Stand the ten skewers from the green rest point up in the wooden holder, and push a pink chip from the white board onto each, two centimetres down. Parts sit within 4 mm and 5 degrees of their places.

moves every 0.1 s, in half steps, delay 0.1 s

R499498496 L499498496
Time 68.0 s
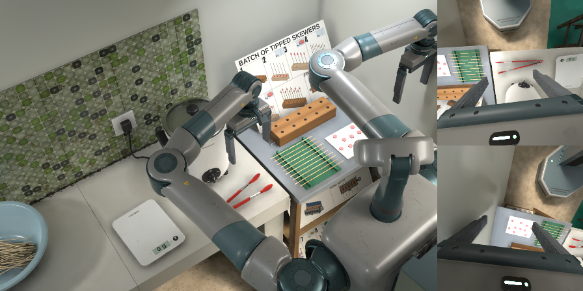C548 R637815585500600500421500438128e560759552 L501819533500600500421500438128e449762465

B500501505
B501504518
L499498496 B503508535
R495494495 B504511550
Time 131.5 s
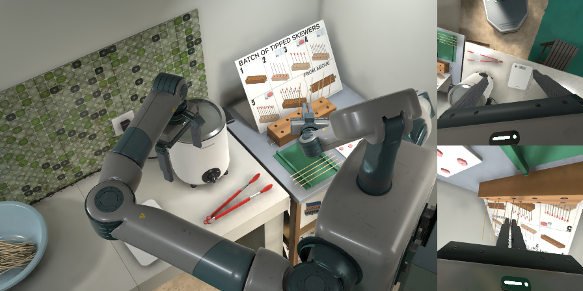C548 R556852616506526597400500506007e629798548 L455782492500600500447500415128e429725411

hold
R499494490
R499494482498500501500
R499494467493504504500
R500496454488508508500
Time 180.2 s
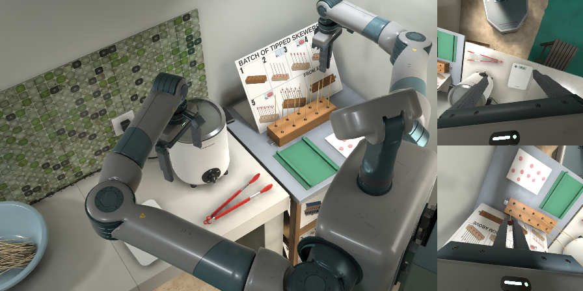C548 R574829637500600500438500422015e623758567 L455782492500600500447500415128e429725411

R501504496
hold
hold
hold
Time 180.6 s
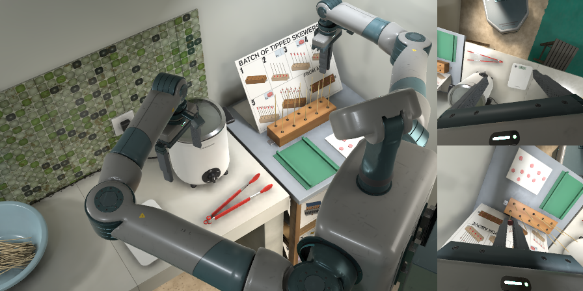C548 R574830637500600500438500422015e624759567 L455782492500600500447500415128e429725411

R500502500
R499504502
R498506501
hold
R500502492
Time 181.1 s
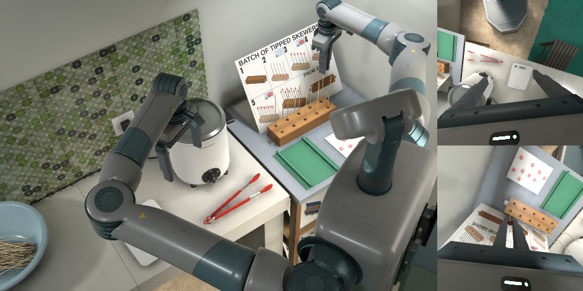C548 R574831638500600500438500422015e623759568 L455782492500600500447500415128e429725411

R501500487
hold
R500498494501500502510
R501498496500500500509
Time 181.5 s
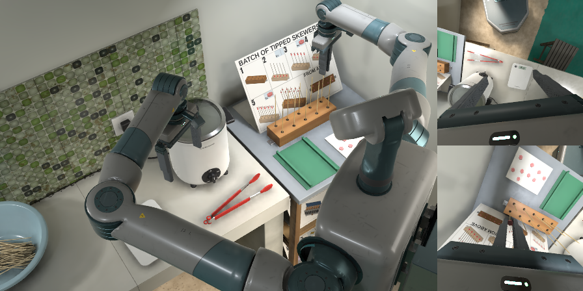C548 R574831637500600500438500422015e624759567 L455782492500600500447500415128e429725411

hold
R501496496500500500500
hold
R501490496
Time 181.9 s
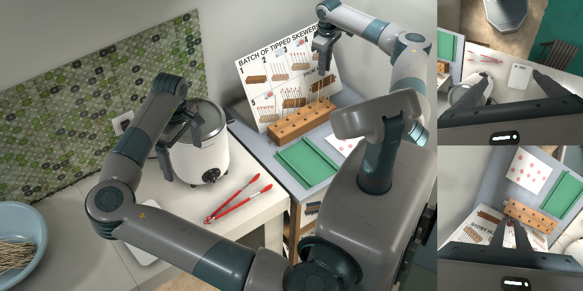C548 R573832637500600500438500422024e624759567 L455782492500600500447500415128e429725411

R501484498
R501480498
R501480498
hold
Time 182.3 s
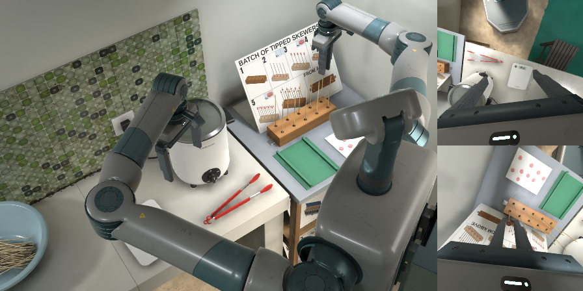C548 R574830637500600500438500422024e624759567 L455782492500600500447500415128e429725411

R501490496
hold
hold
hold
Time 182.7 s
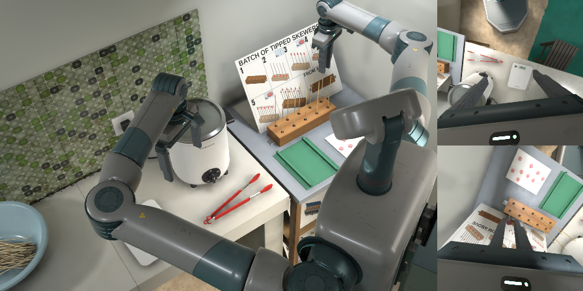C548 R574828637500600500438500422024e624758567 L455782492500600500447500415128e429725411

R501498498500500500487
hold
hold
hold
hold
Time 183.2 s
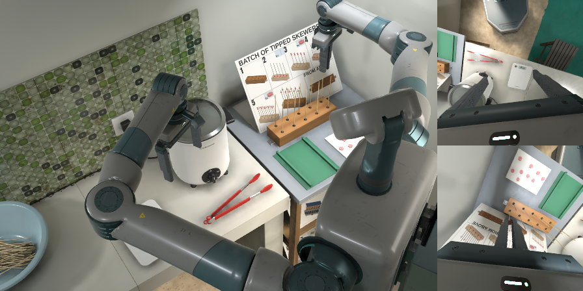C548 R574828637500600500438500422011e624758567 L455782492500600500447500415128e429725411

R500500500
R499504502
R499512502
R500518500
R501520498
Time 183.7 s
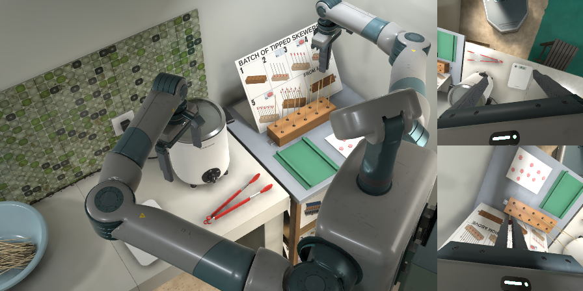C548 R573830638500600500438500422011e623759568 L455782492500600500447500415128e429725411

R501518496
R501522496
R501526496
R501528498
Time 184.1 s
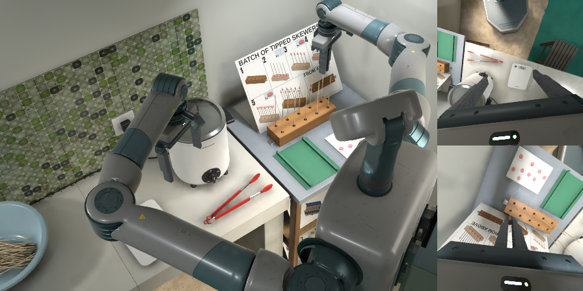C548 R573831638500600500438500422011e622760568 L455782491500600500447500415128e429725411

R499528496
R499520496
hold
hold
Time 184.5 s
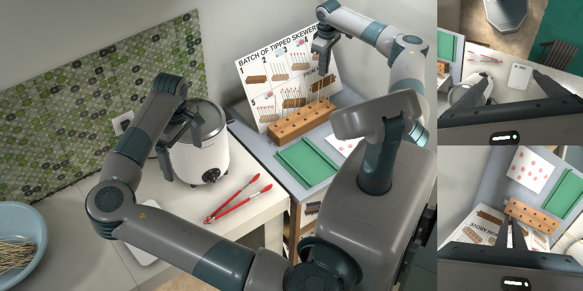C548 R573834638500600500438500422011e622761567 L455782492500600500447500415128e429725411

hold
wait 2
R503506495
hold
hold
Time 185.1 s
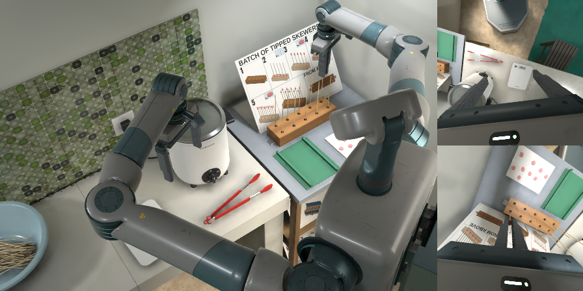C548 R573835638500600500438500422011e622761567 L455782492500600500447500415128e429725411

hold
hold
R501454498
R500414494
R503410482502502499500
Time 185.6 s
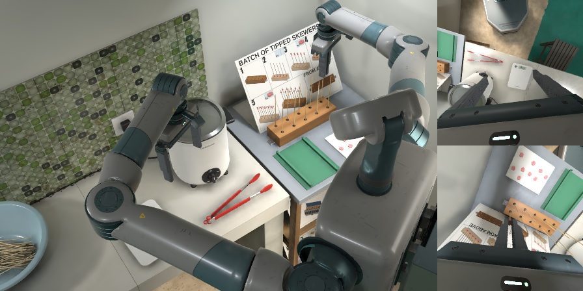C548 R573834638500600500438500422011e622761567 L455782492500600500447500415128e429725411

R506448463502506499500
R512486437502514499500
R515508413502520499500
R520528391502528499500
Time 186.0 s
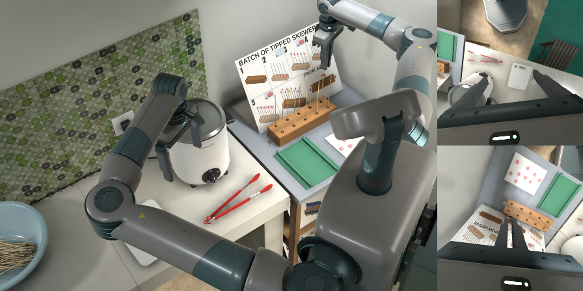C548 R574823633501600501435501424011e629754566 L455782492500600500447500415128e429725411

R523550380500532500513
R525574379499534502500
R526594389497534503500
R524612400497534503500
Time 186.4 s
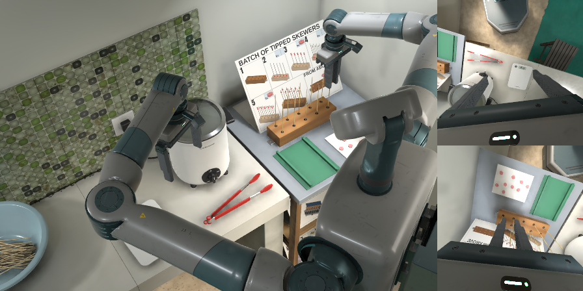C548 R578831614502600503423503436024e641738562 L455782492500600500447500415128e429725411

R523622409497532503500
R524624415497532503500
R525620416497532503500
R522610421499530502500
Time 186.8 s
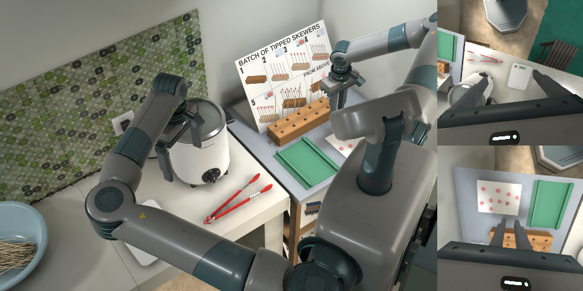C548 R582852598501600501412502453024e642736561 L455782492500600500447500415128e429725411

R520596428499526502500
R514574444500518500500
R510550460500512500500
R504526476500508500500
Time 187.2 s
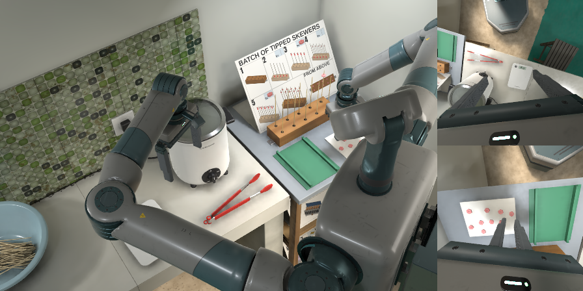C548 R585870586500600500405500468024e641743561 L455782492500600500447500415128e429725411

hold
hold
hold
R501506498500502500500
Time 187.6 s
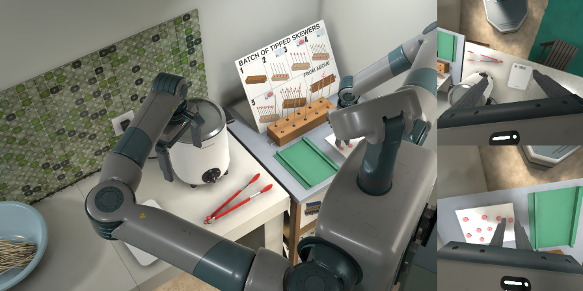C548 R586873584500600500404500471024e641745561 L455782492500600500447500415128e429725411

R501514498500506500500
R501522496
R501526496500506500500
R501524496
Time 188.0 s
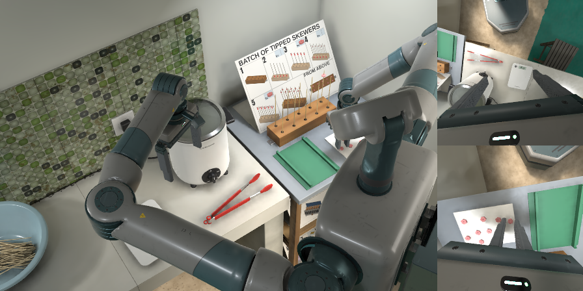C548 R586876583500600500404500474024e641747561 L455782492500600500447500415128e429725411

R501518498
R499508498
hold
hold
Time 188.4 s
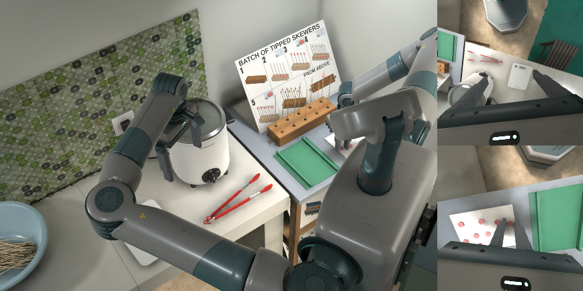C548 R586880583500600500403500475024e640750561 L455782492500600500447500415128e429725411

R499498498501500502496
hold
R501498498500500500496
R501496498500500500496
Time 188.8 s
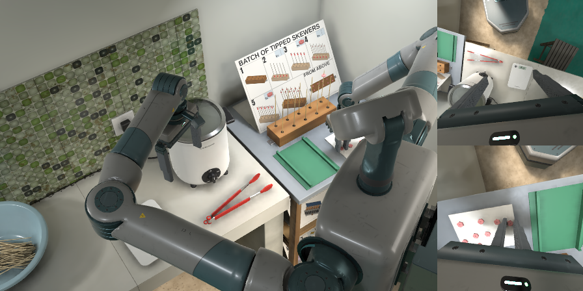C548 R586880583500600500403500475017e640750561 L455782492500600500447500415128e429725411

R501496498500500500496
hold
R501498498500500500496
R501498498500500500505
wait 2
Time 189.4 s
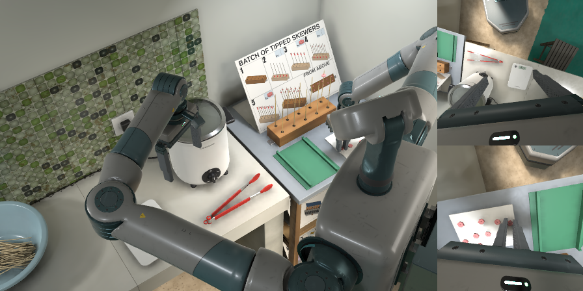C548 R586880583500600500403500475014e640750561 L455782492500600500447500415128e429725411

R499490498
R500482500
R499462511500504500500
R498444521500510500500
R495420543500518500500
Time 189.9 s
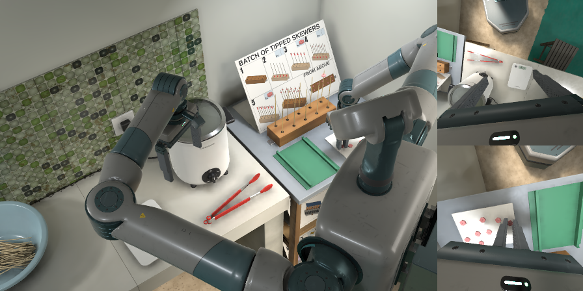C548 R586876585500600500403500476014e641748561 L455782492500600500447500415128e429725411

R491404558499522498500
R489390572499526498500
R486382578499530496500
R487378580499532498500
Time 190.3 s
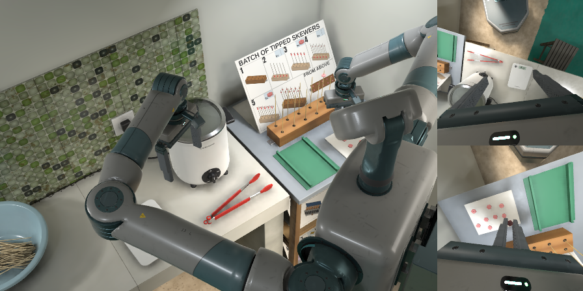C548 R584860595501600499401500490014e642740561 L455782492500600500447500415128e429725411

R487376580499532498500
R488378584499532498500
R489382588499534498500
R491402594502536499500
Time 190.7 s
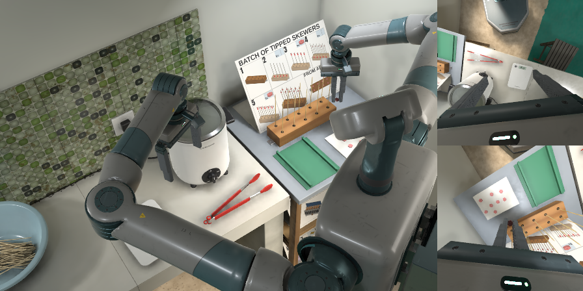C548 R582838610502600499400502509014e642737561 L455782492500600500447500415128e429725411

R493424595502538501500
R495454588504536501500
R497478573504530501500
R499498548504520501500
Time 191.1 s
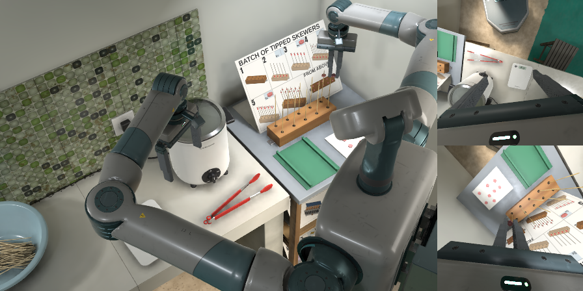C548 R580826627500600498405501531014e637745563 L455782492500600500447500415128e429725411

R501506527
R501506510502504499500
hold
hold
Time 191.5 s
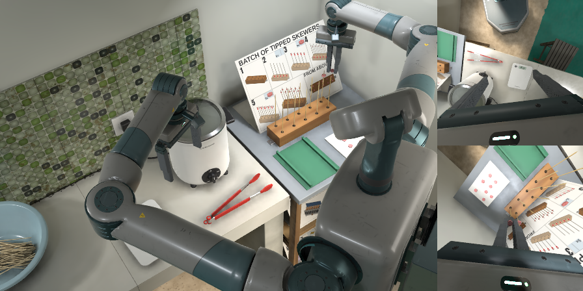C548 R580827632500600500407500537014e633751565 L455782492500600500447500415128e429725411

hold
R499500490
R498502484
R496502478
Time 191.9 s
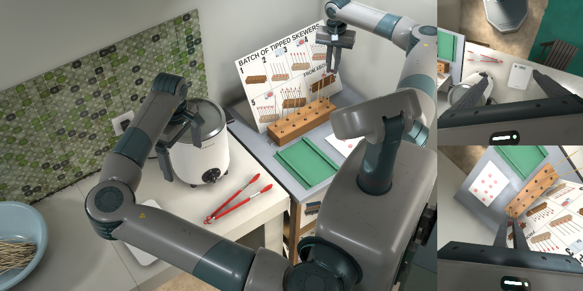C548 R580827632500600500407500537014e633752565 L455782492500600500447500415128e429725411

R494504477
R495504481
R499506488
R500506494
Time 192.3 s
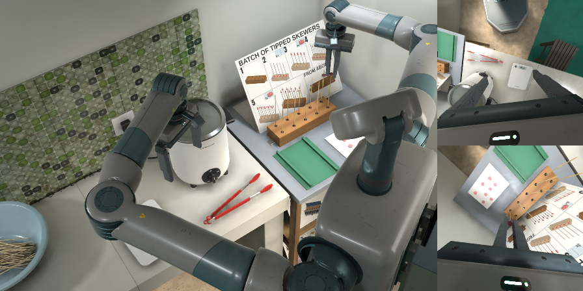C548 R579828629500600500407500537014e634750564 L455782492500600500447500415128e429725411

R501506496
R501504496
R501502496
hold
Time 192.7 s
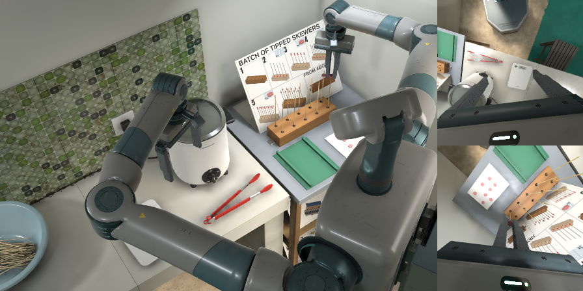C548 R579830628500600500407500537014e634750564 L455782492500600500447500415128e429725411

hold
R503502497
R506504498
R506506498
R503504497
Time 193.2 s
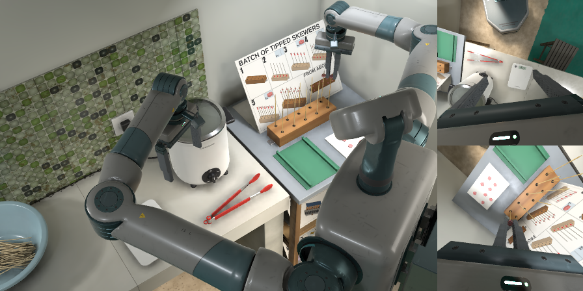C548 R579831629500600500407500537014e634751564 L455782492500600500447500415128e429725411

R498500494
R496498493
R496498493
R498498494500500500510
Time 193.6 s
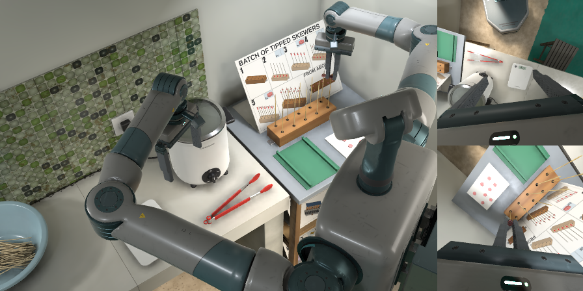C548 R579831628500600500407500537014e634751564 L455782492500600500447500415128e429725411

R501498496500500500509
hold
hold
hold
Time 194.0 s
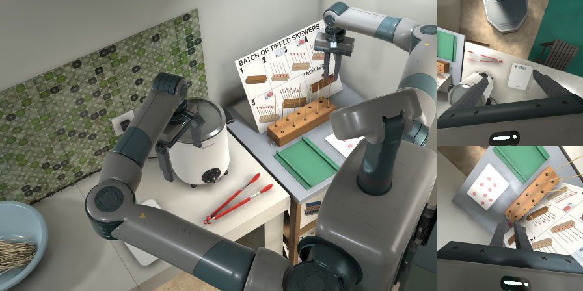C548 R579832628500600500407500537023e634751564 L455782492500600500447500415128e429725411

R501490496
R501486496
R501480498
R501480498
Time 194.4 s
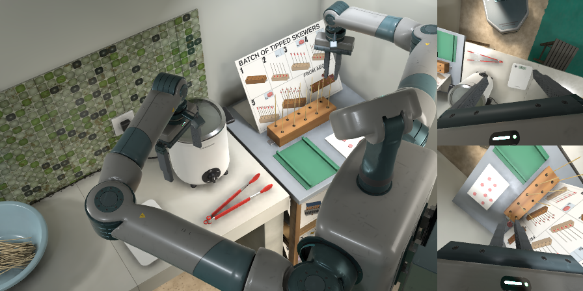C548 R579830628500600500407500537023e634750564 L455782492500600500447500415128e429725411

R501484498
hold
hold
hold
